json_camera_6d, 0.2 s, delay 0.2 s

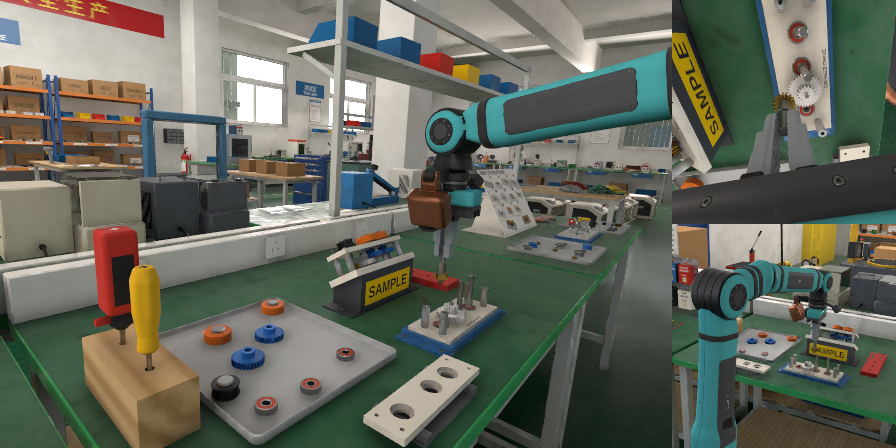R 209 51 778, -4 98 19, 79 15 -60, 9. Camera 340, 4 -98 -19
{"arm": {"position": [0.209, 0.051, 0.778], "rotation": [0.618, -0.129, 0.775, 0.785, 0.150, -0.601], "gripper": 0.009}}

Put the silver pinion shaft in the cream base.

{"arm": {"position": [0.200, 0.073, 0.725], "rotation": [0.665, -0.119, 0.738, 0.746, 0.157, -0.647], "gripper": 0.000}}
